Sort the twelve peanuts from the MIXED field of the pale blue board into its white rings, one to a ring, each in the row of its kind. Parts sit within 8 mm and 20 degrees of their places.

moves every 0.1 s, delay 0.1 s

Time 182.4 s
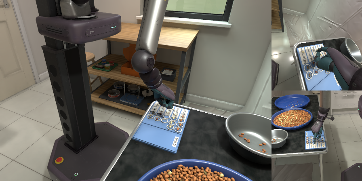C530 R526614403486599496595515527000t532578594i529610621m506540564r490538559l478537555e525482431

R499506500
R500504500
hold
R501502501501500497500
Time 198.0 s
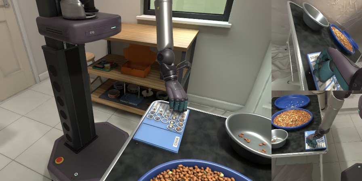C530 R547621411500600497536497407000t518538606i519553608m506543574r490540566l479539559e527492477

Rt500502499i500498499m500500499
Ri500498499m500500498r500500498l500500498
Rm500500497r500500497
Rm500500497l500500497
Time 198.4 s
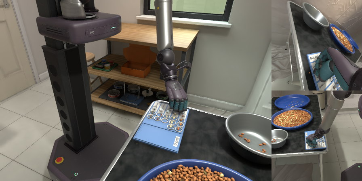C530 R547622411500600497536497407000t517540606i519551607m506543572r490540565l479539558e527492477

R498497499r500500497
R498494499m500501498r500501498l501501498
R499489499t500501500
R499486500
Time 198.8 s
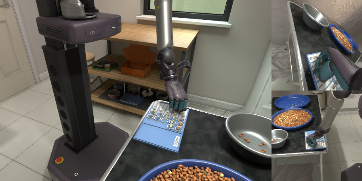C530 R547620411500600497536497407000t517539606i519551607m506544569r491541561l479540555e526491477

R499488500i500499499m500500499
hold
hold
R499498500
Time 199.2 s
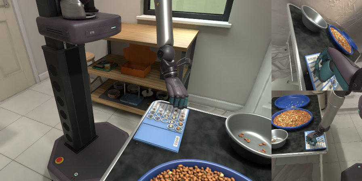C530 R547617411500600497536497407000t517539606i519551607m506544569r491541561l479540555e526489477

hold
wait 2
R495496500
R492493500500499499500t501500499i500501500m500500501r499500501l500500501
Rt500497500i499506501m500499503r499500502l500500502
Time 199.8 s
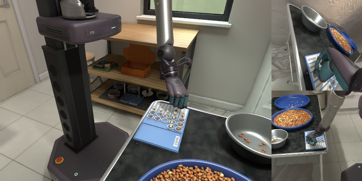C530 R546617411500600497536497407000t517539606i519551607m506544568r491541561l479540555e526487476

R495496499t500494501i499509501m500500505r499500503
Rm500499504r500500502l500500502
Rt500497500m500500502r500500502l500500502
Rm500500501
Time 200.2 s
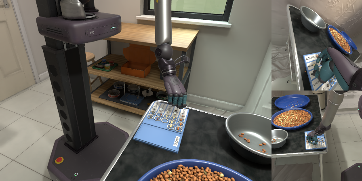C530 R545616411501600497537497407003t517534607i518560608m507543573r490541564l478540558e526485475

Rl500499501
Rr500499501
hold
Rl501500501
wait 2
R498507497500488501500
R498513496500478500500
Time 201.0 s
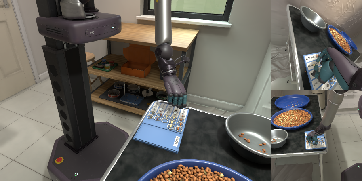C530 R545616411501600497540497408003t517533606i518561608m507543574r490540566l479539560e526485473

R498515496501479500500
R500513499
R500509501
R500505501
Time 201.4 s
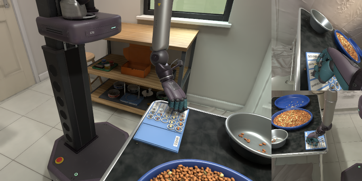C530 R545621410501600498556497417003t517533606i518560608m507543574r490540566l479539560e529486459

hold
hold
hold
Ri499502500
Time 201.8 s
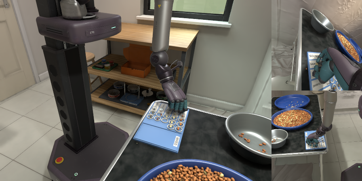C530 R545621411501600498556497417003t517533606i518559608m507543574r490540566l479539560e529487459

hold
R498500499
R498500499
Ri499502501
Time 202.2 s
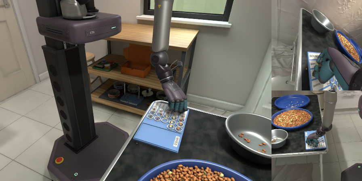C530 R545621411501600498556497417003t517534606i518560607m507543574r490540566l479539560e529487459

hold
Ri499503501
Rt500505500i500497501
Ri500496501
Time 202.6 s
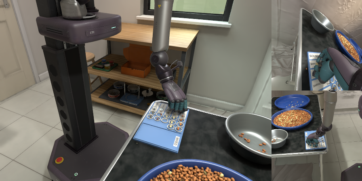C530 R545621411501600498556497417002t517535606i518560608m507543574r490540566l479539560e529487459

R498500499500501500500i500496500
Ri500495500
Ri500495500
Rt500501500
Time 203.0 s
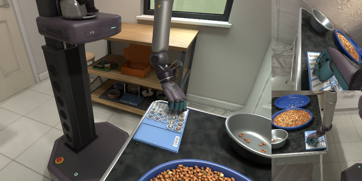C530 R545621410501600497555497417000t517538607i519554608m507543574r490540566l479539560e529487459

Rt500499499i500499499l500500499
Rm500500498r500500498l500500498
Rt501503499i501497499m500500497r500500497l500500497
Rt501503499m500500497r500500497
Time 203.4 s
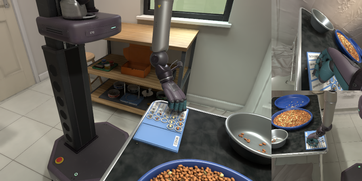C530 R545622410501600498555497417000t517537606i519553607m507543572r490540564l479539558e529487459

Rm500500497r500501498l500500498
Rr500501498
R499499500i500498499
R499497500m500500499l501500499
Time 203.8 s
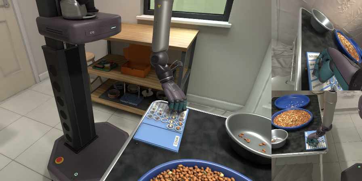C530 R545621410501600498556497417000t518538606i520552608m507544569r490541562l478540556e529487459

R498494500
R499489499
R499486499
R499488500
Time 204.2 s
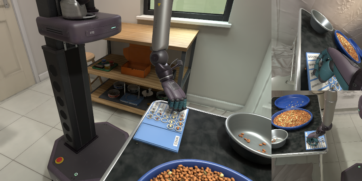C530 R545619410501600498556497417000t518538606i519552608m507544569r490541561l479540555e528485459

hold
hold
hold
hold
R494496492500494500500
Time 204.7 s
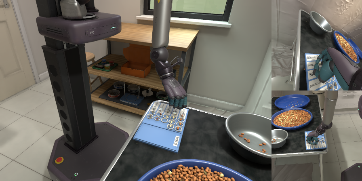C530 R545617411501600498556497417000t518538606i519552608m507544569r490541561l479540555e528483460

R488494484500487500500
R481494475500479499500
R475496470501474499500e495496431
R473500467501470499500
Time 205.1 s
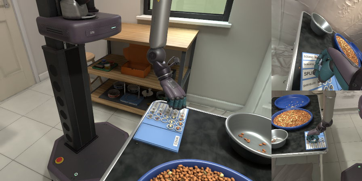C530 R541616405501600497568497426000t518538606i519552608m507544569r490541561l479540555e527480444

R472504467501469499500
R475508473501473500500
R480510480501479500500
R487510488
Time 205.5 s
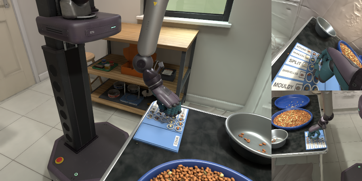C530 R534617395502600498586497449000t518538606i519552608m507544569r490541561l479540555e524483428

R493509494500494500500
hold
hold
hold
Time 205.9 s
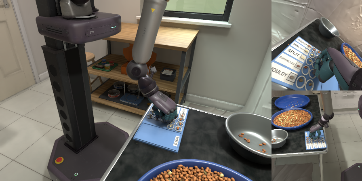C530 R531620393502600499591498459000t518538606i519552608m507544569r490541561l479540555e523486421

hold
R499500501500498500500
R499500503500496500500
R499500503500496500500
hold
